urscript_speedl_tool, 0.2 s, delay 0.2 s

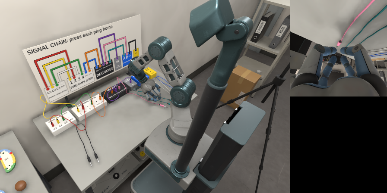R 133 884 911, 61 78 -15, 61 -33 72, 24, tips 0 -21 157, 21 0 157, 0 21 157, -22 0 158. Base. Camera 965, 4 70 72, 100 -6 0

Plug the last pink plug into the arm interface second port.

speedl(in_tool([-0.014, 0.021, 0.039, 0.00, -0.08, 0.24]), a=5)
rq_move(217)
set_thumb([0.000, 0.000, 0.000])
set_index([0.000, 0.000, 0.000])
set_middle([0.000, 0.000, 0.000])
set_ring([0.000, 0.000, 0.000])
set_base([0.000, 0.000, 0.00])
